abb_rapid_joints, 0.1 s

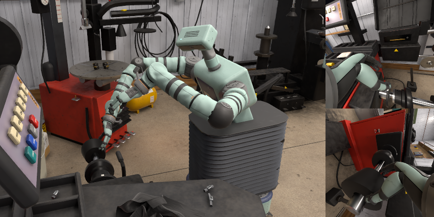R joints 116 45 -117 76 16 5 36, 738 -57 622, 62 3 -79, -3 100 2, 74, tips 14 -2 104, 18 86 105, 4 85 106. L joints 102 76 -47 107 -150 96 -108, 692 216 925, 37 -42 -83, -80 -59 -6, 46, tips 13 -10 105, 18 -68 105, 4 -68 106. Torso joints 38. Camera 878 1278 1403, -30 -86 -41, -95 33 1
T_ROB_R: MoveAbsJ [116.1,45.1,-117.1,75.7,15.6,4.8,36.3], vmax, fine, tool0;
T_ROB_R: g_MoveTo 74.4;
T_ROB_R: Set_thumb [13.8,-1.7,104.0];
T_ROB_R: Set_index [18.4,85.6,105.2];
T_ROB_R: Set_middle [4.4,84.9,105.5];
T_ROB_L: MoveAbsJ [102.2,76.3,-46.9,107.4,-150.2,96.3,-107.7], vmax, fine, tool0;
T_ROB_L: g_MoveTo 46.0;
T_ROB_L: Set_thumb [12.9,-9.6,104.8];
T_ROB_L: Set_index [17.6,-68.2,105.5];
T_ROB_L: Set_middle [3.9,-68.4,105.6];
Set_torso [38.4];

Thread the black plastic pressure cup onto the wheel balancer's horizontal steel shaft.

T_ROB_R: MoveAbsJ [120.3,48.3,-118.5,83.1,17.0,1.4,38.1], vmax, fine, tool0;
T_ROB_R: g_MoveTo 80.6;
T_ROB_R: Set_thumb [13.2,-12.4,102.3];
T_ROB_R: Set_index [18.4,89.5,104.3];
T_ROB_R: Set_middle [3.8,89.3,105.5];
T_ROB_L: MoveAbsJ [102.3,76.4,-46.9,107.5,-150.2,96.4,-107.7], vmax, fine, tool0;
T_ROB_L: g_MoveTo 46.2;
T_ROB_L: Set_thumb [13.0,-9.7,104.8];
T_ROB_L: Set_index [17.6,-68.4,105.4];
T_ROB_L: Set_middle [3.8,-68.3,105.6];
